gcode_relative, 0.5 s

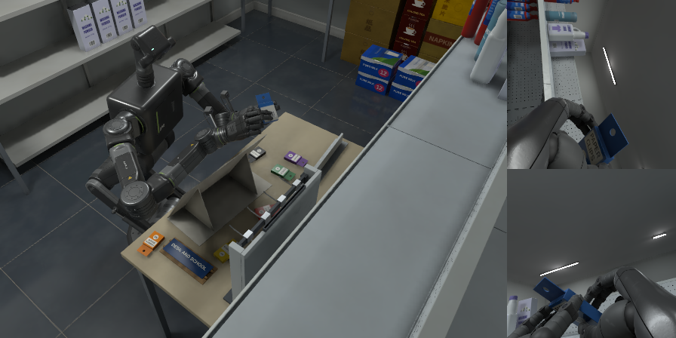R 551 -75 450, 76 64 -4, 38 -40 83, 23, tips 15 28 124, 24 67 125, 6 66 125, -10 41 66, -21 39 59. L 535 -38 461, 53 -54 65, -72 -70 0, 45, tips 15 -15 124, 24 -75 125, 7 -75 125, -10 -43 56, -22 -42 51. Base. Camera 905 -1061 1279, -26 65 -71, 93 38 0

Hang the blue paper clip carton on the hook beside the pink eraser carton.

T1 G91 G1 X0.0 Y0.0 Z0.0 A0.0 B0.0 C0.0 S0.0
T1 M100 (thumb) 1.1 2.3 0.2
T1 M100 (index) 0.1 -10.7 0.1
T1 M100 (middle) 0.0 -8.9 0.1
T2 G91 G1 X0.0 Y0.0 Z0.0 A0.0 B0.0 C0.0 S29.9
